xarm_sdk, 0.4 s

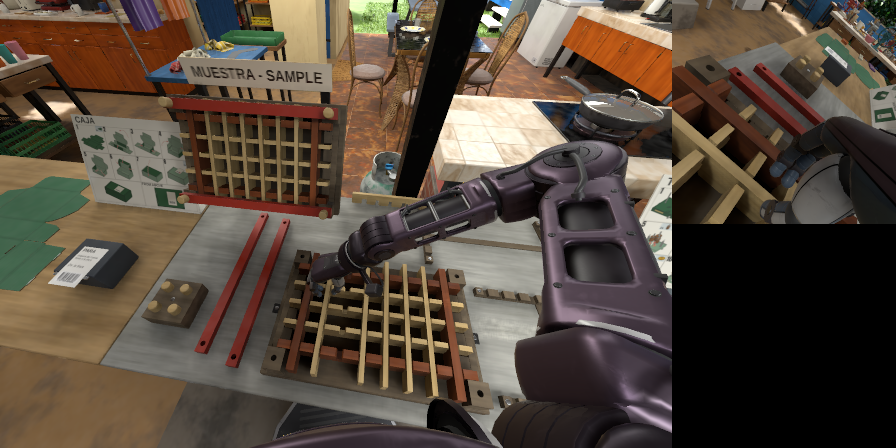R 357 -19 97, -8 2 -100, 20 98 0, 19, tips 12 23 104, 20 55 105, 5 55 105, -8 34 49, -18 35 45. Base. Camera 128 -12 603, 64 -8 -76, -12 -99 0
arm.set_servo_cartesian([356.9, -18.6, 97.3, -180.0, -4.5, 168.3])
arm.set_gripper_position(200)
arm.move_thumb(11.9, 23.4, 104.2)
arm.move_index(19.6, 55.5, 105.3)
arm.move_middle(4.8, 54.6, 104.9)
arm.move_ring(-8.1, 34.1, 48.9)
arm.move_little(-18.4, 35.1, 44.5)
base.move(0.0, 0.0, 0.0)

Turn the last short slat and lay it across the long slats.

arm.set_servo_cartesian([395.2, -57.0, 111.5, -179.2, -3.8, 153.0])
arm.set_gripper_position(198)
arm.move_thumb(12.9, 22.9, 104.7)
arm.move_index(19.5, 55.2, 105.5)
arm.move_middle(4.7, 55.3, 104.9)
arm.move_ring(-8.1, 34.6, 54.1)
arm.move_little(-17.4, 33.2, 48.8)
base.move(0.0, 0.1, 0.0)
